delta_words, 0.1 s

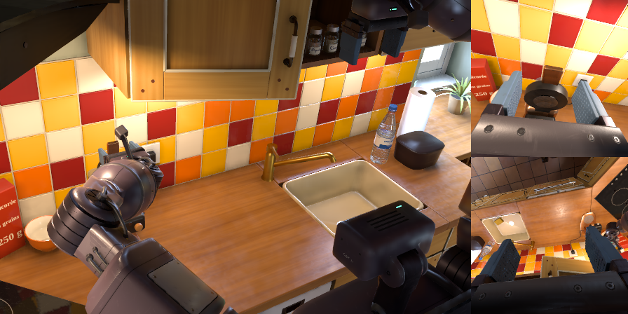R 275 335 887, 0 100 0, -86 0 -51, 94. L -244 747 1114, -53 14 83, 84 0 54, 72. Camera 1154, 5 55 83, 100 -8 0

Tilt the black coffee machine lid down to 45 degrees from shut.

R away 1 L left 13 down 3 away 25 tipright 1
